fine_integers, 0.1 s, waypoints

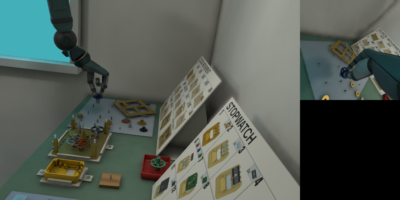R 579 -29 901, 4 0 -100, 100 -9 4, 0, tips 15 37 125, 16 57 126, 6 45 63. Base. Camera 257 -950 1230, 49 80 -33, 87 -49 10
57915,-2948,90124,22940,20986,489,0,1491,3663,12501,1584,5710,12591,649,4527,6259,0,0,0

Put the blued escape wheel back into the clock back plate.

51907,-15633,93124,25556,17679,404,94,1664,4681,12213,1783,4769,12280,647,4524,6239,30,-1,-6
